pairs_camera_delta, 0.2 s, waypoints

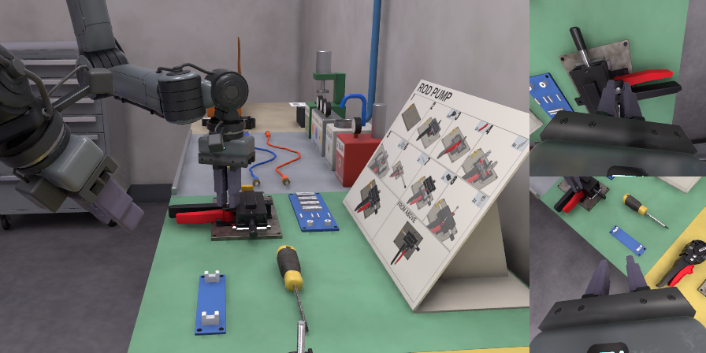R -171 42 583, 37 57 73, 82 17 -55, 32. L -70 43 955, 0 95 30, -95 -9 30, 15. Base. Camera 388, 0 -95 -31

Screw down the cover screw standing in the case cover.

R: position x=+1 y=+0 z=+1 | L: position x=+0 y=-1 z=+0 rotation rx=+0.0 ry=-24.3 rz=-7.8 | base forward=+0 left=+0 turn_left=+0.0
